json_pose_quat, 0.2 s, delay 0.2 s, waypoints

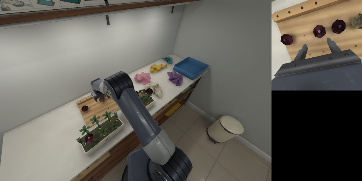R 594 384 105, 25 17 -95, 57 -82 0, 70. Base. Camera 21 146 774, 68 -8 -72, -11 -99 0
{"arm": {"position": [0.594, 0.384, 0.105], "rotation": [0.045, -0.943, -0.294, -0.147], "gripper": 0.070}, "base": [0.000, 0.000, 0.000]}

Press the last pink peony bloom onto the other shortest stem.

{"arm": {"position": [0.626, 0.384, 0.083], "rotation": [0.044, -0.944, -0.292, -0.149]}, "base": [0.000, -0.001, 0.000]}
